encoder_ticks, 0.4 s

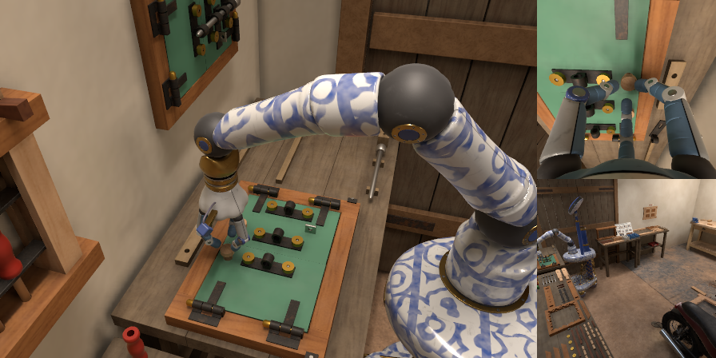R joints -38 39 -42 92 29 61 16, 550 76 886, 0 0 -100, 88 -48 0, 27, tips 0 -21 147, 19 11 147, -19 11 147. Torso joints 464. Base. Camera 273 645 1557, 24 -73 -64, -95 -30 -1
1613,2488,1567,3100,2374,2737,2235,27,0,-21,147,19,11,147,-19,11,147,464,0,0,2048

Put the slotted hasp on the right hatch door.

1662,2438,1666,3133,2293,2697,1891,26,0,-21,147,19,11,147,-18,11,147,464,0,0,2048
